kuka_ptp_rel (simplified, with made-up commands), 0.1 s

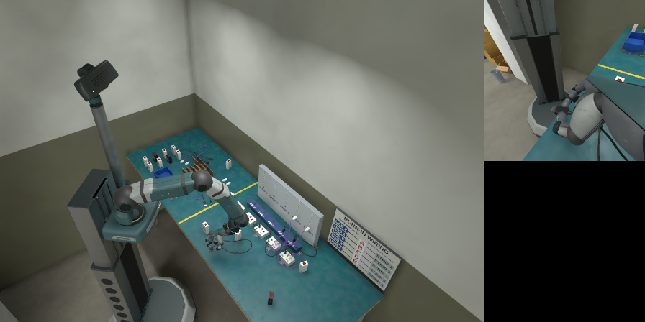R joints -17 74 80 71 -117, 414 71 87, -20 -63 -75, -86 48 -17, 4, tips 18 33 107, 19 59 109, 6 45 63. Torso joints 819. Base. Camera 686 -979 1617, -9 76 -65, 99 12 1

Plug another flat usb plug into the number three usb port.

PTP_REL {A1 0.09, A2 -3.90, A3 4.03, A4 -3.34, A5 1.38}
GRIP(0.0)
SET_thumb({thumb_x 0.9, thumb_y 3.1, thumb_z -2.0})
SET_index({index_x 1.0, index_y -2.1, index_z -2.0})
